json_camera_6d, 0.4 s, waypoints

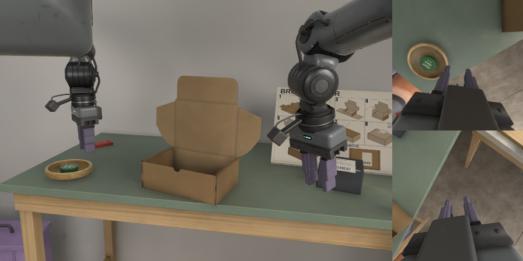R 251 101 644, 21 91 37, 54 20 -82, 30. L -318 47 930, 0 97 25, 58 20 -79, 36. Base. Camera 376, 2 -97 -23
{"right": {"position": [0.251, 0.101, 0.644], "rotation": [0.817, -0.368, 0.444, 0.537, 0.205, -0.818], "gripper": 0.030}, "left": {"position": [-0.318, 0.047, 0.930], "rotation": [0.816, -0.146, 0.560, 0.579, 0.199, -0.791], "gripper": 0.036}, "base": [0.000, 0.000, 0.000]}

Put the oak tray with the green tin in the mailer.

{"right": {"position": [0.251, 0.101, 0.644], "rotation": [0.817, -0.369, 0.444, 0.537, 0.204, -0.819], "gripper": 0.030}, "left": {"position": [-0.364, 0.068, 0.946], "rotation": [0.812, -0.118, 0.572, 0.584, 0.200, -0.787], "gripper": 0.036}, "base": [0.000, 0.000, 0.000]}
